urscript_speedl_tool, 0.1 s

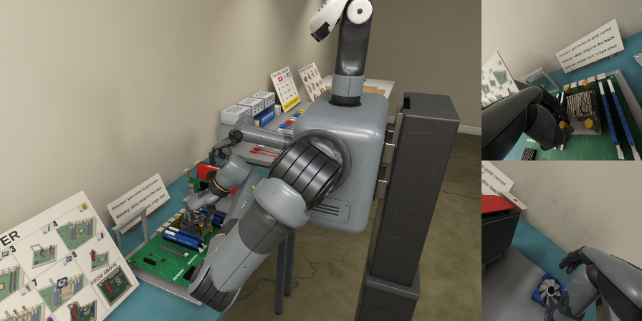R -83 648 1331, 0 100 -1, -89 0 45, 76, tips 17 0 123, 28 93 125, 6 93 125, -13 41 67. L -124 623 858, 0 100 0, 100 0 5, 15, tips 17 -31 123, 25 -63 125, 6 -62 125, -13 -40 67. Base. Camera 702, 0 43 90, 100 0 0

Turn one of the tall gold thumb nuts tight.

speedl(in_tool([0.000, 0.000, 0.000, 0.00, 0.00, 0.00]), a=5) # right
rq_move(54) # right
set_thumb([0.000, 0.000, 0.000]) # right
set_index([0.000, 0.000, 0.000]) # right
set_middle([0.000, 0.000, 0.000]) # right
set_ring([0.000, 0.000, 0.000]) # right
speedl(in_tool([0.001, 0.006, 0.007, 0.02, 0.00, 0.10]), a=5) # left
rq_move(234) # left
set_thumb([0.000, -0.010, 0.000]) # left
set_index([-0.002, 0.027, 0.001]) # left
set_middle([0.000, 0.023, 0.001]) # left
set_ring([0.000, 0.000, 0.000]) # left
set_base([0.000, 0.000, 0.00])
